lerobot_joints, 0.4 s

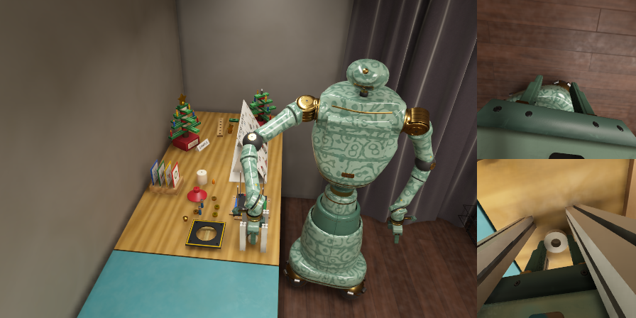R joints 73 46 -93 67 -119 77 82, 530 -371 808, 1 1 -100, -99 -15 -1, 41. L joints -21 27 -38 65 6 -44 -27, 25 339 496, -5 19 -98, 100 2 -5, 54. Torso joints 353. Base. Camera 1574 -150 1954, -80 -22 -56, -27 96 0
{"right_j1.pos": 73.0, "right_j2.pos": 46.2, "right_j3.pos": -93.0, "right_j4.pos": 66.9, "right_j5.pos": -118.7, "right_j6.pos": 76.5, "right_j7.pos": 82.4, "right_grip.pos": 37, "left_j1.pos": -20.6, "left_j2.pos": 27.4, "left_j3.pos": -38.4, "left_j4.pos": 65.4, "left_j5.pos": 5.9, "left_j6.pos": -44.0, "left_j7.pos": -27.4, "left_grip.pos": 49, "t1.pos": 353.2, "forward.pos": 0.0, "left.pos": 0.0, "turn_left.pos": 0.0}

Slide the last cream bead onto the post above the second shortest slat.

{"right_j1.pos": 79.1, "right_j2.pos": 50.2, "right_j3.pos": -93.5, "right_j4.pos": 74.2, "right_j5.pos": -119.8, "right_j6.pos": 83.4, "right_j7.pos": 82.5, "right_grip.pos": 28, "left_j1.pos": -20.6, "left_j2.pos": 27.4, "left_j3.pos": -38.5, "left_j4.pos": 65.4, "left_j5.pos": 5.9, "left_j6.pos": -44.0, "left_j7.pos": -27.4, "left_grip.pos": 49, "t1.pos": 353.2, "forward.pos": 0.0, "left.pos": 0.0, "turn_left.pos": 0.0}
